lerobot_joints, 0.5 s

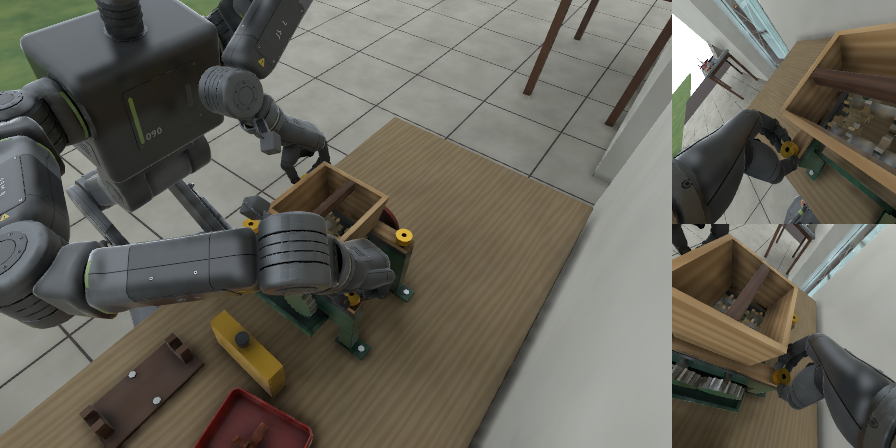R joints 102 25 -77 64 109 -76 -41, 610 -73 935, 0 -1 -100, 17 99 -1, 16, tips 7 31 123, 25 60 124, 6 65 125, -10 40 61, -21 39 56. L joints 146 7 -118 114 112 -91 154, 398 72 934, 0 0 -100, -41 -91 -1, 16, tips 22 -31 123, 23 -66 125, 5 -59 123, -9 -40 62, -21 -39 56. Torso joints 176. Base. Camera 781 -344 1455, -39 53 -76, 78 62 3
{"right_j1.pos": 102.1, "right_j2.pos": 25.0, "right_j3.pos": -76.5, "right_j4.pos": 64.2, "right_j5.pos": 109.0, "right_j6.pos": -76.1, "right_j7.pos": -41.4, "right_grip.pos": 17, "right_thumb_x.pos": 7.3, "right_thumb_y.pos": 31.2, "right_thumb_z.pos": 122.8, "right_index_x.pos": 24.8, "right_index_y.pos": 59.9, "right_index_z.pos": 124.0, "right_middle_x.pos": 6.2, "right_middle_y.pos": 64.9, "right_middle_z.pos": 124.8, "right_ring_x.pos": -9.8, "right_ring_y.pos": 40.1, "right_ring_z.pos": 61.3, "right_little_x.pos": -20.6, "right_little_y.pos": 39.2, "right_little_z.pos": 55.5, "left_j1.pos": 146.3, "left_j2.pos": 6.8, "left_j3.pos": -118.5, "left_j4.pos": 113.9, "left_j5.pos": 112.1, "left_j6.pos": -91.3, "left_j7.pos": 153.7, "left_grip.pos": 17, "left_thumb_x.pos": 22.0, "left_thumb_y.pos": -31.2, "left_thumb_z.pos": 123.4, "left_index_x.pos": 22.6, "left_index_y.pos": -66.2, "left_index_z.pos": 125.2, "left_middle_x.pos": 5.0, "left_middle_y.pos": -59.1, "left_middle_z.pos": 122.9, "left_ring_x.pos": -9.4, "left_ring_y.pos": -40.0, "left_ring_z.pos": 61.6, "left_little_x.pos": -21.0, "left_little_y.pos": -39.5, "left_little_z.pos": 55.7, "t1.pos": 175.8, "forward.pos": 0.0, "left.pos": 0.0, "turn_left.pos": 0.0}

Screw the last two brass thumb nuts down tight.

{"right_j1.pos": 105.1, "right_j2.pos": 30.5, "right_j3.pos": -82.3, "right_j4.pos": 78.2, "right_j5.pos": 96.5, "right_j6.pos": -64.5, "right_j7.pos": -6.7, "right_grip.pos": 0, "right_thumb_x.pos": 24.8, "right_thumb_y.pos": 61.9, "right_thumb_z.pos": 109.9, "right_index_x.pos": 21.9, "right_index_y.pos": 49.2, "right_index_z.pos": 119.9, "right_middle_x.pos": 5.3, "right_middle_y.pos": 47.0, "right_middle_z.pos": 117.3, "right_ring_x.pos": -9.7, "right_ring_y.pos": 41.1, "right_ring_z.pos": 57.1, "right_little_x.pos": -21.0, "right_little_y.pos": 40.2, "right_little_z.pos": 52.6, "left_j1.pos": 144.6, "left_j2.pos": 14.5, "left_j3.pos": -113.9, "left_j4.pos": 123.9, "left_j5.pos": 96.4, "left_j6.pos": -87.4, "left_j7.pos": 137.7, "left_grip.pos": 0, "left_thumb_x.pos": 14.1, "left_thumb_y.pos": -60.5, "left_thumb_z.pos": 111.2, "left_index_x.pos": 20.8, "left_index_y.pos": -45.1, "left_index_z.pos": 118.2, "left_middle_x.pos": 5.2, "left_middle_y.pos": -51.0, "left_middle_z.pos": 119.2, "left_ring_x.pos": -10.4, "left_ring_y.pos": -40.5, "left_ring_z.pos": 57.2, "left_little_x.pos": -21.1, "left_little_y.pos": -41.0, "left_little_z.pos": 52.4, "t1.pos": 175.7, "forward.pos": 0.0, "left.pos": 0.1, "turn_left.pos": 0.0}
